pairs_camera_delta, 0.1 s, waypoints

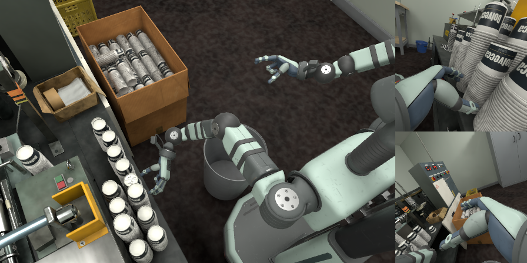R 232 -213 1031, -92 39 0, -35 -82 46, 81, tips 13 -11 103, 20 89 104, 5 90 105, -9 33 55. L -187 192 1094, -81 58 11, -50 -77 40, 66, tips 13 0 105, 20 -79 106, 5 -79 105, -9 -34 56. Camera 1726, 5 -49 -87

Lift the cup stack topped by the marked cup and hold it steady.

R: position x=+0 y=+0 z=+0 thumb thumb_x=+0 thumb_y=+0 thumb_z=+0 index index_x=+0 index_y=+0 index_z=+0 middle middle_x=+0 middle_y=+0 middle_z=+0 ring ring_x=+0 ring_y=+0 ring_z=+0 | L: position x=-11 y=+5 z=-4 rotation rx=+0.2 ry=+0.3 rz=+0.1 grip=+2 thumb thumb_x=+0 thumb_y=+0 thumb_z=+0 index index_x=+0 index_y=+0 index_z=+0 middle middle_x=+0 middle_y=+0 middle_z=+0 ring ring_x=+0 ring_y=+0 ring_z=+0
